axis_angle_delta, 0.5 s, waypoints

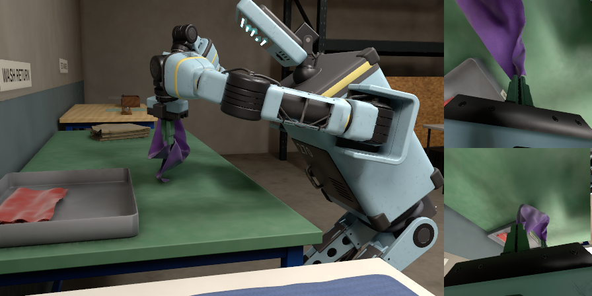R 505 -352 289, 29 28 -92, -92 35 -18, 2. L 551 -28 151, -3 -18 -98, -72 68 -10, 3. Base. Camera 681 1213 339, -22 -96 -17, -97 23 1

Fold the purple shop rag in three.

right position: 0.7 0.7 0.2; rotation: 0.31 -0.26 0.91 8.8; gripper: 0.2
left position: -1.1 4.5 5.5; rotation: -0.43 0.12 0.90 17.0; gripper: 0.2
